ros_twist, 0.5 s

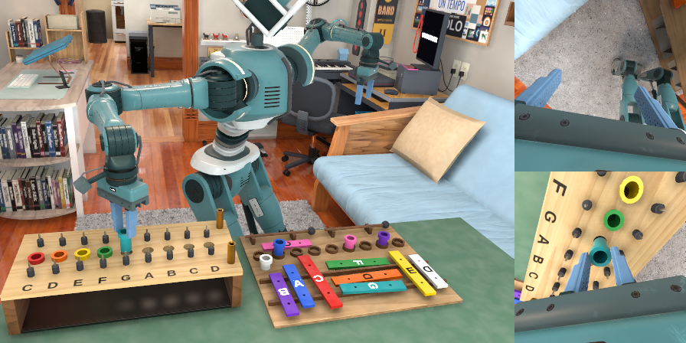R 99 -652 167, 0 0 -100, -100 6 0, 31. L 283 387 294, 0 0 -100, 0 -100 0, 110. Base. Camera 755 -1245 704, -44 80 -41, 86 51 6

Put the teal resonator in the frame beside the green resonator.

right_twist: {linear: {x: -0.001, y: -0.001, z: -0.039}, angular: {x: 0.00, y: 0.00, z: 0.00}}
right_gripper: {position: 0.025}
left_twist: {linear: {x: 0.000, y: 0.000, z: 0.000}, angular: {x: 0.00, y: 0.00, z: 0.00}}
left_gripper: {position: 0.110}
cmd_vel: {linear: {x: 0.000, y: 0.000}, angular: {z: 0.000}}
